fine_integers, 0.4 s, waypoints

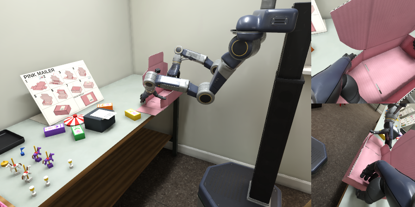R 545 -147 853, -5 -14 -99, 5 99 -15, 34, tips 15 23 124, 21 71 125, 4 72 125, -12 72 122, -28 74 109. L 570 116 821, -27 -54 -80, -96 16 22, 96, tips 15 37 105, 21 -129 107, 4 -131 108, -13 -130 104, -30 -124 85. Base. Camera -23 1152 1324, 45 -79 -41, -87 -49 -2
54508,-14662,85298,-891,-30819,2255,3389,1470,2262,12444,2087,7150,12546,401,7151,12509,-1239,7208,12197,-2800,7358,10896,57003,11573,82134,16954,-18620,2996,9600,1483,3684,10540,2094,-12946,10728,384,-13057,10788,-1261,-13043,10423,-3030,-12396,8476,0,0,0

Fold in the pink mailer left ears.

55540,-15657,89289,-1264,-31151,3103,4147,1465,1836,12444,2088,7518,12548,399,7563,12511,-1240,7557,12197,-2779,7711,10898,56985,11561,81977,16942,-18626,3021,9600,1363,3535,10633,2194,-12946,10729,387,-13058,10782,-1257,-13044,10418,-3065,-12555,8355,3,-11,-2
